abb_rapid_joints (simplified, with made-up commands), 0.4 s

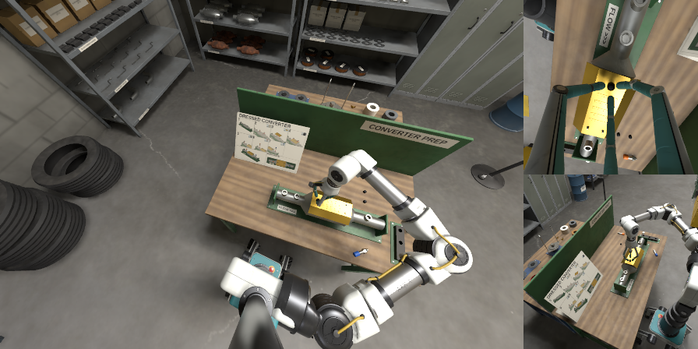R joints 104 43 -90 106 -81 95 -112, 473 -117 170, 0 0 -100, 100 -9 0, 25, tips 0 -19 199, 16 10 200, -16 10 199. Torso joints 306. Base. Camera 97 19 991, 41 19 -89, 41 -91 -1
MoveAbsJ [104.3,43.3,-89.8,105.6,-81.0,95.2,-112.0], v10, fine, tool0;
g_MoveTo 25.2;
Set_thumb [0.0,-19.1,199.3];
Set_index [16.3,9.6,199.6];
Set_middle [-16.4,9.5,199.3];
Set_torso [305.9];
Set_base [0.0,0.0,0.0];

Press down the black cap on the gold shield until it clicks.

MoveAbsJ [104.2,43.2,-89.8,105.5,-81.0,95.2,-112.0], v10, fine, tool0;
g_MoveTo 10.0;
Set_thumb [0.0,-11.9,199.2];
Set_index [8.2,5.3,199.6];
Set_middle [-9.4,5.9,199.3];
Set_base [-0.1,-0.1,0.0];
